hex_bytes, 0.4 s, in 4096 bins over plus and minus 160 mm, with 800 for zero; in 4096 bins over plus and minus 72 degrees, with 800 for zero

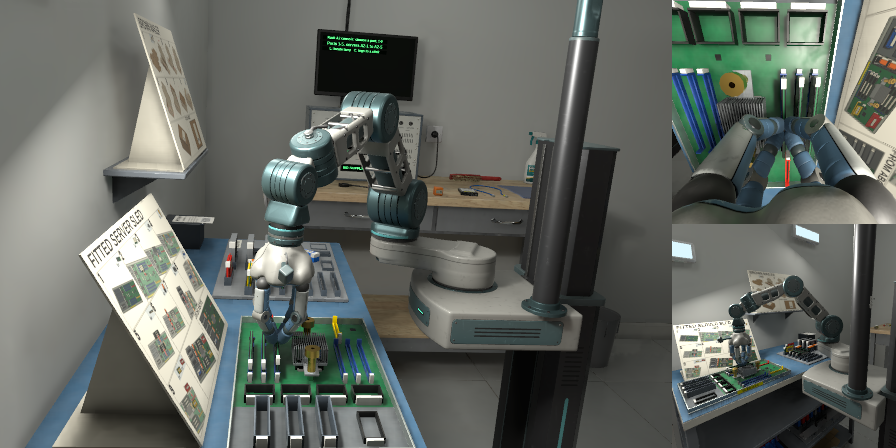R -73 419 982, -3 100 0, -78 -2 62, 3, tips 0 -11 159, 12 0 159, 0 12 159, -11 0 160. Base. Camera 486, 1 22 97, 100 -7 0

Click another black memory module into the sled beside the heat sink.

7EF8078768297DF7FFFFF8008147F37DD8007E98007D47E68318007DE800800800
